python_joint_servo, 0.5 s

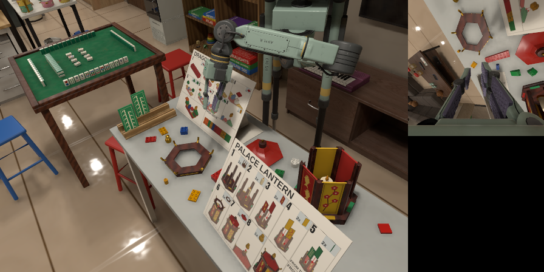R joints -36 111 65 115 80 90 64, 650 -220 274, 35 -18 -92, -45 83 -33, 22. Torso joints 601. Base. Camera 1457 141 891, -68 -34 -65, -36 93 -11
arm.servo_j([-0.633, 1.929, 1.140, 2.009, 1.397, 1.562, 1.124])
arm.gripper.move(0.022)
torso.move(0.601)
base.move(0.000, 0.000, 0.000)

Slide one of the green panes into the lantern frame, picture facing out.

arm.servo_j([-0.450, 1.895, 1.125, 1.963, 1.431, 1.605, 1.193])
